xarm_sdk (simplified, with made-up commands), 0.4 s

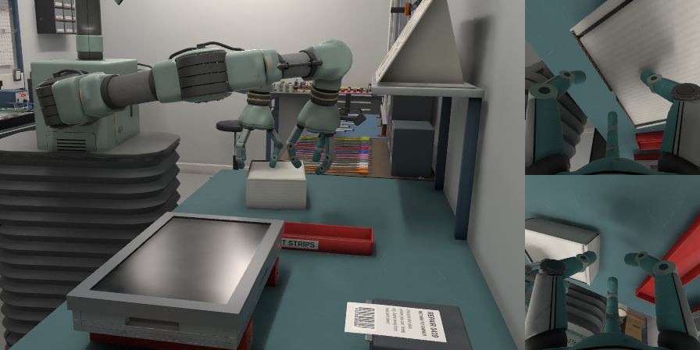R 577 -150 136, -13 25 -96, -36 -91 -19, 46, tips 0 -35 147, 25 14 147, -25 14 147. L 429 45 95, -9 -1 -100, 99 5 -9, 87, tips 0 53 146, 44 -25 147, -44 -25 146. Base. Camera 539 -1357 404, -6 97 -24, 100 6 1
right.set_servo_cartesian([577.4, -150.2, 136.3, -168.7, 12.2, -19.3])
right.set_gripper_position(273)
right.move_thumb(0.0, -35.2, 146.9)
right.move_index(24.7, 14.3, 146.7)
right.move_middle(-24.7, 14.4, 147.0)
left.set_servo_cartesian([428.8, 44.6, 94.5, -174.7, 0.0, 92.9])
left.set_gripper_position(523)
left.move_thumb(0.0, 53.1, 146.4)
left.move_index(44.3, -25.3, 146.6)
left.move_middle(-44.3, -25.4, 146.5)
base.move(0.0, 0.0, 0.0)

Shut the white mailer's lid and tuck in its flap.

right.set_servo_cartesian([554.0, -271.8, 145.7, -163.1, 5.0, -37.7])
right.set_gripper_position(194)
right.move_thumb(0.0, -24.7, 145.6)
right.move_index(18.8, 10.8, 145.2)
right.move_middle(-18.5, 10.9, 145.5)
left.set_servo_cartesian([428.6, 41.7, 114.7, -173.8, 0.1, 92.1])
left.set_gripper_position(511)
left.move_thumb(0.0, 49.6, 147.1)
left.move_index(44.4, -25.3, 146.6)
left.move_middle(-45.4, -26.0, 147.1)
base.move(-0.1, 0.0, 0.0)
